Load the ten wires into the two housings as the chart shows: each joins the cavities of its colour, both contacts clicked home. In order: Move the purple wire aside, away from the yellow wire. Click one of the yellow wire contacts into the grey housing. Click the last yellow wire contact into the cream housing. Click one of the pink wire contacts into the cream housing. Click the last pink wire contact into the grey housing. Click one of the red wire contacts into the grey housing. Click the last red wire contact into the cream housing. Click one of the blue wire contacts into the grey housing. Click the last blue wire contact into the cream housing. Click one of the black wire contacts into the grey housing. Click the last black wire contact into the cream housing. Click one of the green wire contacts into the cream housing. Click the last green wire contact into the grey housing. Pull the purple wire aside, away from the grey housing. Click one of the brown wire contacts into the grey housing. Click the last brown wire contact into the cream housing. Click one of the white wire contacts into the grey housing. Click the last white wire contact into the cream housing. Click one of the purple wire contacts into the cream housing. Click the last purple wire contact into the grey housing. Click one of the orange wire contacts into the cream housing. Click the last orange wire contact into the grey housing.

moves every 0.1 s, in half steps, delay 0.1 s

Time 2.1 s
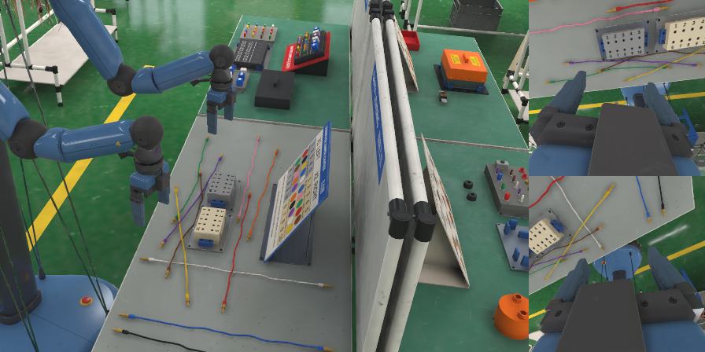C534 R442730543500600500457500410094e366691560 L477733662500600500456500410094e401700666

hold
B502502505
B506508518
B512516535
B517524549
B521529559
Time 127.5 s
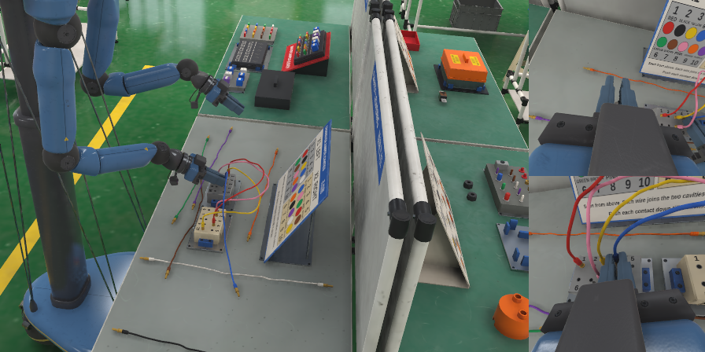C534 R482778649589546506507500400008e370727598 L493744709581558491489500401012e367725711

R498516500499500504500
R498524500
R498526500501500504500
R498530500501500506500
R498526498
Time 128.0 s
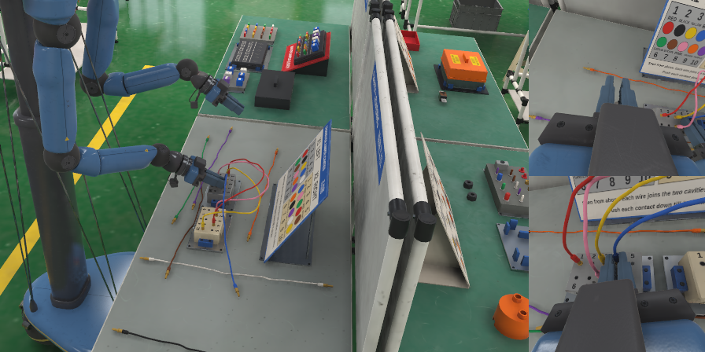C534 R482781649588546506507500400009e371727599 L493744709581557491489500401012e367725711

hold
hold
R500512498
R500506498500500502510
R500504498500500502504
R500504500500500502500
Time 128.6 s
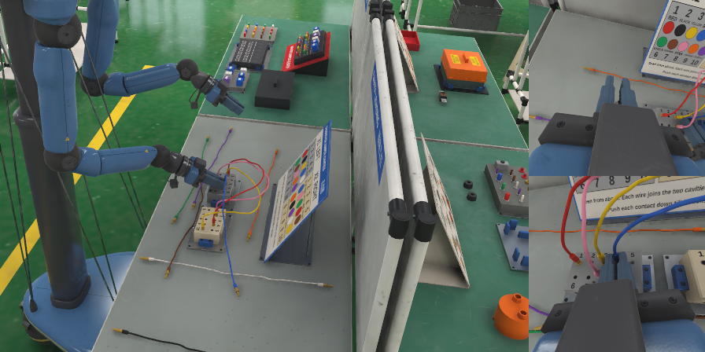C534 R482781649588546506507500400008e371727599 L493744709581558491489500401012e367725711

hold
hold
hold
hold
hold
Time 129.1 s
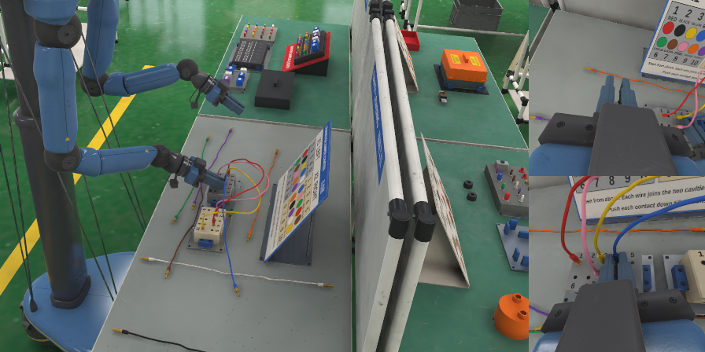C534 R482781649588546506506500400012e371727599 L493744709581558491489500401012e367725711

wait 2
R496502499
R474492498500498502500
R449476497501498504500
R445446498500494508500
R455420500498490510500
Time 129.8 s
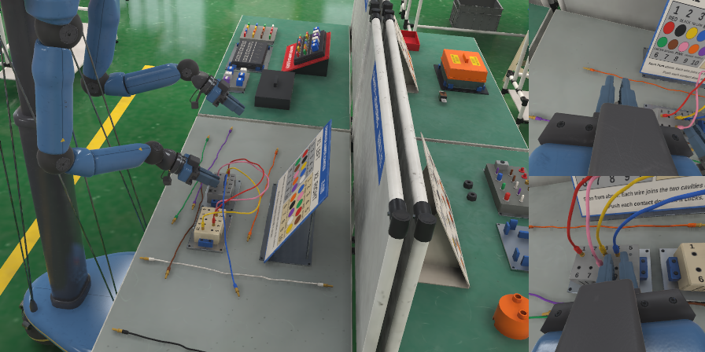C534 R473775649587549508509500400012e365726593 L493744709581558491489500401012e367725711

R470404497493488511500
R484402490487486511503
R491422477480482514500
R490448463476478515500
R485472449475478513500
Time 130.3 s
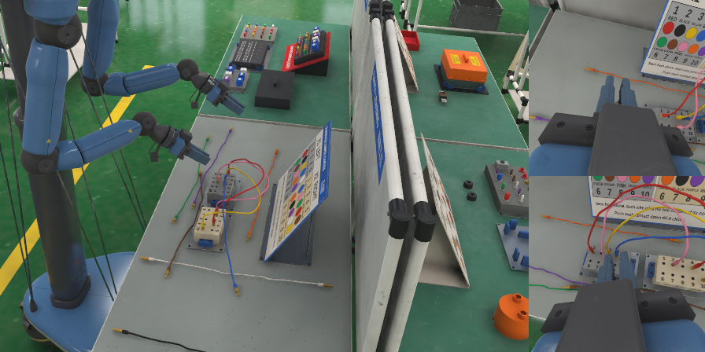C534 R468753644578561513525488404012e357724589 L493744709581558491489500401012e367725711

R482488441473478510500
R480500432471478510500
R481508428471478510500
R482514426471480512500
R482514426471480512500
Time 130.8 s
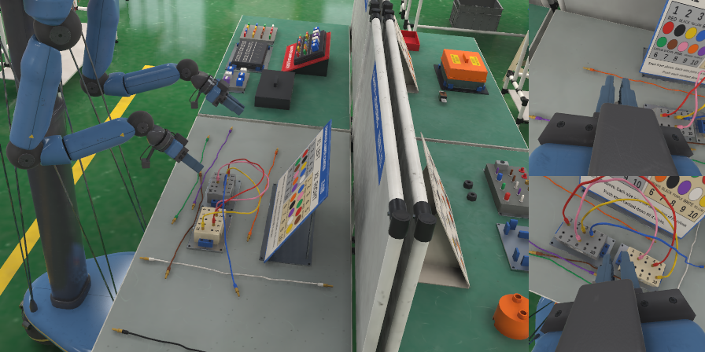C534 R462754625569572511546468417015e347721595 L493744709581558491489500401012e367725711

R483510429471478512500
R484504433471478512500
R486500435473480512500
R489498438472480514500
R490496443470478514500
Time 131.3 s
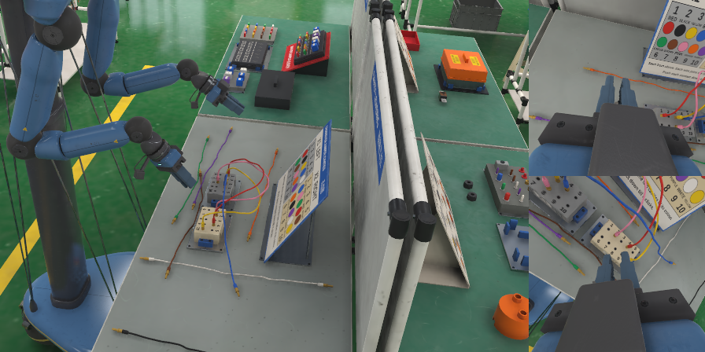C534 R458755607558581503566456439015e346722605 L493744709581558491489500401012e367725711

R492496445472478514500
R494498445472480514500
R498500446470480514500
R501504449473478512500
R503508451473478512500
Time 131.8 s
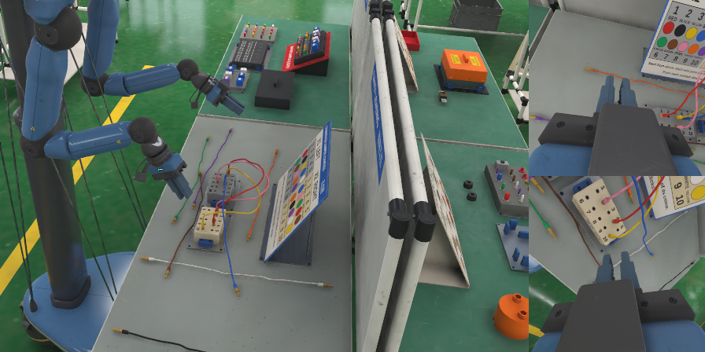C534 R457755592548587492581452467015e353724609 L493744709581558491489500401012e367725711

R507510452472480514500
R512510454472480514500
R521510453472480514500
R527510455472480514500
R535510454472478514500
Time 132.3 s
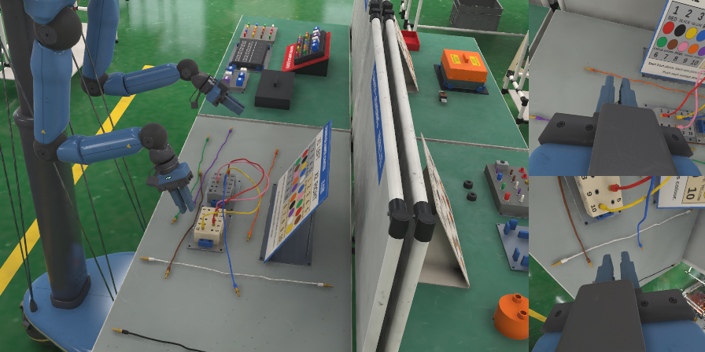C534 R462758579539589478591459496015e363726608 L493744709581558491489500401012e367725711

R541508454473478512500
R549504454473480512500
R555504455472480514500
R559506458472480514500
R558508460472480514500
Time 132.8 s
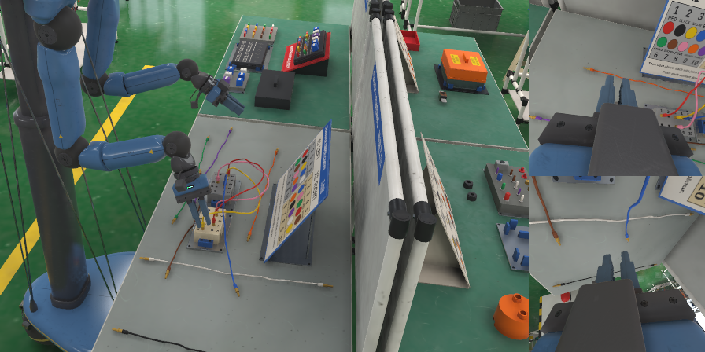C534 R476760567534586462593474524015e380728605 L493744709581558491489500401012e367725711

R555514463472480514500
R550524470473480512500
R538546478473480512500
R526564485475480513500
R512568494482486508500
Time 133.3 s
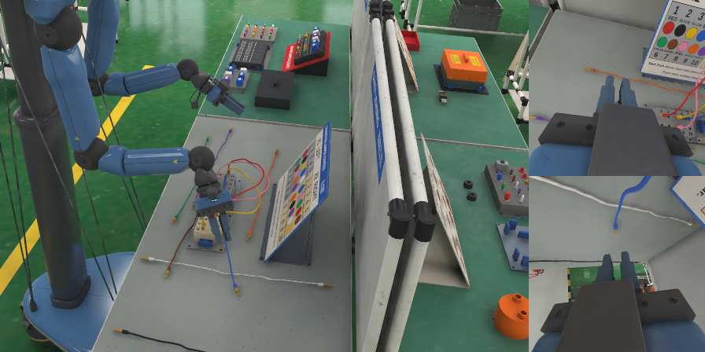C534 R488770559531579447589496546015e391727603 L493744709581558491489500401012e367725711

R500560502489492504500
R495536503496496501500
hold
hold
hold
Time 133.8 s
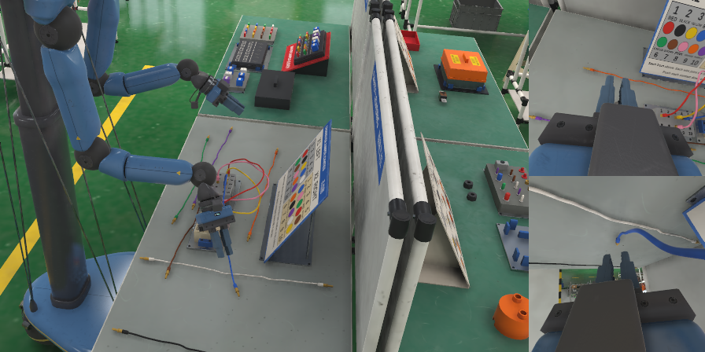C534 R488778559532576444587500549015e390727603 L493744709581558491489500401012e367725711

hold
hold
R513508478503504503500
R528520457507508504500
R535532446511512505500
R535542444513516507500
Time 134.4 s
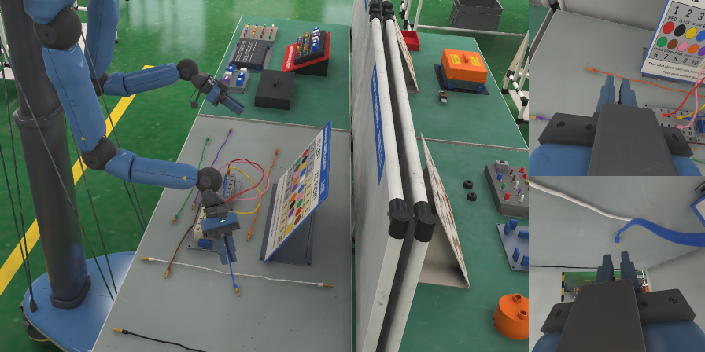C534 R493782551527580446590500544015e400725600 L493744709581558491489500401012e367725711

R526546459513516507500
R513544478513516505500
R502536492
R500524500502502500500
R498514502
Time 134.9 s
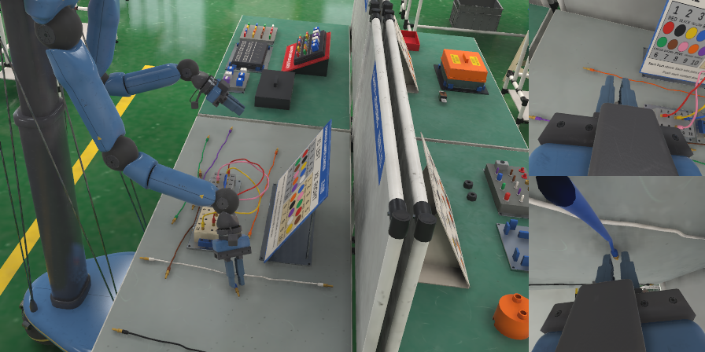C534 R497793545518585451594500535015e412721595 L493744709581558491489500401012e367725711

R500506500
hold
R500502500
R500500500500500500485
hold
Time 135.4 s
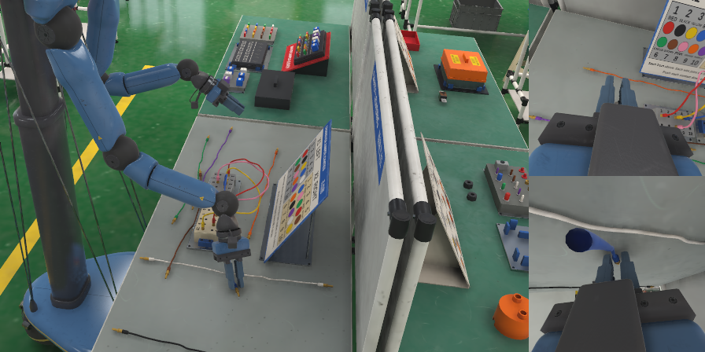C534 R497795545518585451594500535015e413720595 L493744709581558491489500401012e367725711

hold
hold
hold
hold
hold
